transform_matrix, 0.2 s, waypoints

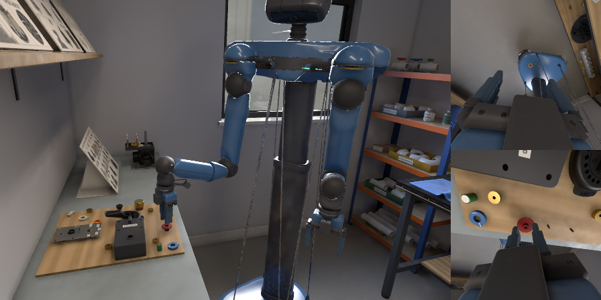R 406 -353 924, 0 0 -100, -42 -91 0, 27. L 300 234 940, 0 0 -100, 0 -100 0, 94. Base. Camera 1229 308 1541, -85 -43 -30, -46 89 4
right matrix: 0.909 -0.416 0.003 0.406 -0.416 -0.909 0.001 -0.353 0.002 -0.002 -1.000 0.924; gripper: 0.027
left matrix: 1.000 0.003 0.002 0.300 0.003 -1.000 0.002 0.234 0.002 -0.002 -1.000 0.940; gripper: 0.094
base: 0.000 0.000 0.000

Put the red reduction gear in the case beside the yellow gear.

right matrix: 0.909 -0.416 0.003 0.406 -0.416 -0.909 0.001 -0.353 0.002 -0.002 -1.000 0.909
left matrix: 1.000 0.003 0.002 0.300 0.003 -1.000 0.001 0.234 0.002 -0.001 -1.000 0.940
